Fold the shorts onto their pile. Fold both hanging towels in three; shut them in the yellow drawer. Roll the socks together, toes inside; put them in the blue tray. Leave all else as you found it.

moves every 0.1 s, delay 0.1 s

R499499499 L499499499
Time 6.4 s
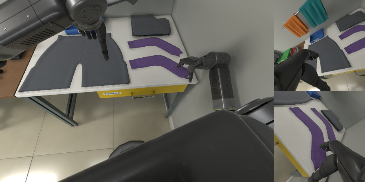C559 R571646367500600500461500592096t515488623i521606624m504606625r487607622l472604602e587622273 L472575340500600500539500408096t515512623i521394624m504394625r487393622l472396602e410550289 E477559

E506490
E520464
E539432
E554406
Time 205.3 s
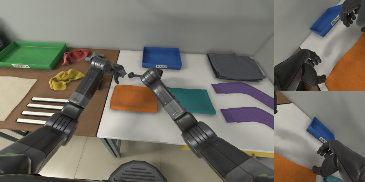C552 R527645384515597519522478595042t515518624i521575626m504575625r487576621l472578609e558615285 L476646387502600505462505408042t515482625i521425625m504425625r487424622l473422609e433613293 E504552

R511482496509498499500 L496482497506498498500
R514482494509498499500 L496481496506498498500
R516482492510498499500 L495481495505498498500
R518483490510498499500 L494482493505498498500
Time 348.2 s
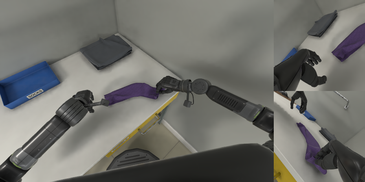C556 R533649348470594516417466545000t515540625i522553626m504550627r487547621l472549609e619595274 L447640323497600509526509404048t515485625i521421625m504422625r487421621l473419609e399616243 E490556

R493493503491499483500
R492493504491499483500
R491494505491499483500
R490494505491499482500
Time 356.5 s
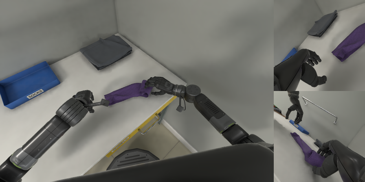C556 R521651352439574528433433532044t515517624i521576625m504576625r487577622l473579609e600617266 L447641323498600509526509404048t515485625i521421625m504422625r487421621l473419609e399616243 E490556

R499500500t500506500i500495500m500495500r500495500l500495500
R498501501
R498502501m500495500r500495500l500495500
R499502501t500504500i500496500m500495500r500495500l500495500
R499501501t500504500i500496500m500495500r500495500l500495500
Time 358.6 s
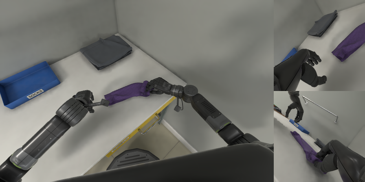C556 R519653354439574528433433531005t515532625i522553626m504552627r488548622l473551609e597619267 L447641324498600509526509404048t515485625i521421625m504422625r487421621l473419609e399616243 E490556

Rt501519495i499490497
R499500500499500498500t502525492i498486495m501491496 L498499500
R499498501498499496500t502527490i498485494m501490495 L496499500500501500500
R497495501497498492500i498484494 L493499499501503500500
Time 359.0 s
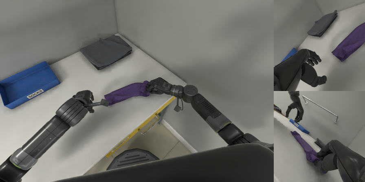C556 R519653354440575528432434532003t515535626i522553627m503553627r487548622l473549609e597618268 L446641323498600509526509404048t515485625i521421625m504422625r487421621l473419609e399616243 E490556

R495493501495498489500t502528489e521477524 L490499498501504500500
R494490502493498486500m502489495e523470532 L488498498502504500500
R493489502493498483500e517468535 L487498498502505500500
R492489501493497482500 L487499497502505501500
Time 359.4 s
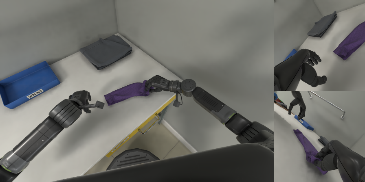C556 R517651354452585520422447534002t515535626i522552626m502552627r487547622l473549609e605609277 L443640323498599511521511403048t515485625i521421625m504422625r487421621l473419609e394613239 E490556

R492490501493497482500 L487499497502505501500
R492491501493496482500t503529489i497485494 L489498498502504500500
R492492501494495482500 L491498498501504500500
R492493501495494482500 L492498498501504500500
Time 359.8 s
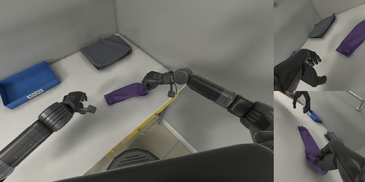C556 R515648354475596510409473533002t515535626i521552626m502551627r488547622l473549609e605600290 L437640322498599514514514402048t515485625i521421625m504422625r487421621l473419609e388608235 E490556

R491493501495494483500 L492498498502503500500
R491493501495494482500 L492499498502503500500
R490494501495494482500 L492499498501503500500
R489496501495494482500 L492499498501503500500
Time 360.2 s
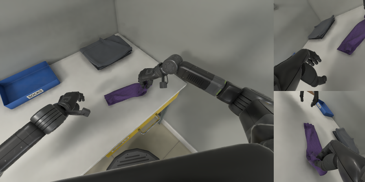C556 R512645354501600501403501526002t514535626i517552626m502550627r488547622l473549609e597596302 L434639321498599516509516402048t515485625i521421625m504422625r487421621l473419609e384604231 E490556

R489497500495493482500 L492498499501503500500
R488498499497492483500 L492498498501504500500
R488499499499490484500 L491498498502504500500
R488500498499489484500 L492498497502504500500
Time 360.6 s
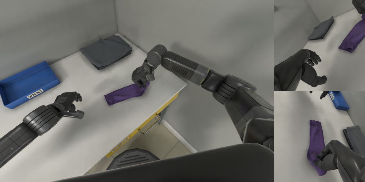C556 R509644354527596496405527515001t514535626i517552626m502550627r488547622l473549609e584592312 L431639321499599517504517402048t515485625i521421625m504422625r487421621l473419609e380599228 E490556

R487500498500489484500m502491495 L492498497502504500500
R486500498500489484500 L491499498502504500500
R486501497500489484500 L490499498501504500500
R485502497500489485500 L490498498501504500500
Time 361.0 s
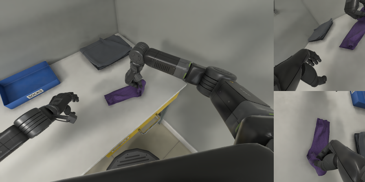C556 R504645354549587502413550500001t515535626i517552626m502549626r488547622l473549609e569589319 L427639320500598520498520402048t515485625i521421625m504422625r487421621l473419609e376593225 E490556

R484502496501488485500 L489498497502504500500
R483504495502487486500 L488497497502505500500
R482506493503486488500 L486497497503506500500
R482508494503487489500 L486497496503506499500
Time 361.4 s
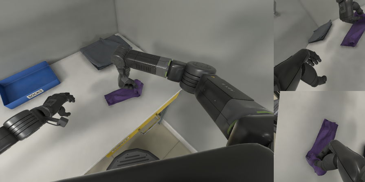C556 R498646353566574513428568486001t516535626i517552626m502549626r488547622l473549609e552586321 L422638319502598522491522403048t515485625i521421625m504422625r487421621l473419609e373585222 E490556

R484509494503488491500 L488498496502505499500
R488507495502491493500 L491498498501503500500
R494504496501495496500 L495498499501502500500
R498501498501498499500 L498498499
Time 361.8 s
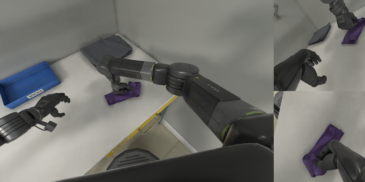C556 R491649351573563528441578477001t516535626i517552626m502549626r488547622l473549609e540586320 L417638318504597525485525404048t515485625i521421625m504422625r487421621l473419609e370576220 E490556

R500500499
hold
hold
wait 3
R502499499 L501499499
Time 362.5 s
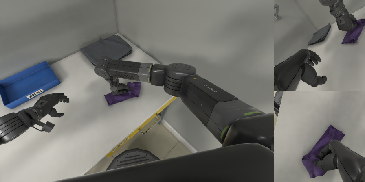C556 R490649351573562529442578477001t516535626i517552626m502549626r488547622l473549609e539586319 L416637318505597525484526405048t515485625i521421625m504422625r487421621l473419609e369575219 E490556

hold
hold
hold
R498502498499499501500
R496503497499498503500
